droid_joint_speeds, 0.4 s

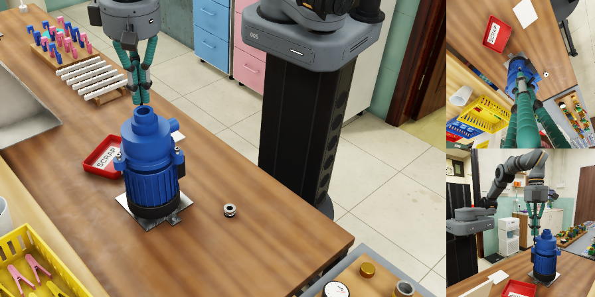R joints -65 80 46 48 -32 103 43, 580 26 229, 1 0 -100, -100 -1 -1, 4. Torso joints 752. Base. Camera 1048 639 732, -58 -50 -64, -66 75 1

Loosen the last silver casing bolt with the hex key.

[-0.11, 0.12, 0.12, -0.25, -0.09, 0.19, 2.15, 1.00, -0.005, 0.000, 0.000, 0.000]
